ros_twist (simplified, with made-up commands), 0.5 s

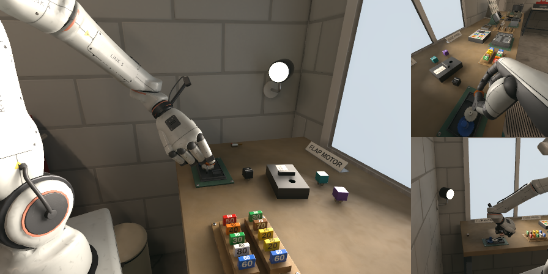R 482 90 69, 55 -5 -84, -17 -98 -5, 0, tips 24 51 155, 26 78 157, 10 64 89, -15 60 80, -31 59 72. Base. Camera 193 -420 370, 44 82 -36, 88 -48 -1

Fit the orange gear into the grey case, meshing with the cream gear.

twist: {linear: {x: 0.012, y: 0.044, z: -0.017}, angular: {x: 0.03, y: 0.00, z: 0.12}}
gripper: {position: 0.000}
thumb: {thumb_x: 0.000, thumb_y: 0.000, thumb_z: 0.000}
index: {index_x: 0.000, index_y: 0.000, index_z: 0.000}
middle: {middle_x: 0.000, middle_y: 0.000, middle_z: 0.000}
ring: {ring_x: 0.000, ring_y: 0.000, ring_z: 0.000}
little: {little_x: 0.000, little_y: 0.000, little_z: 0.000}
cmd_vel: {linear: {x: 0.000, y: 0.000}, angular: {z: 0.000}}
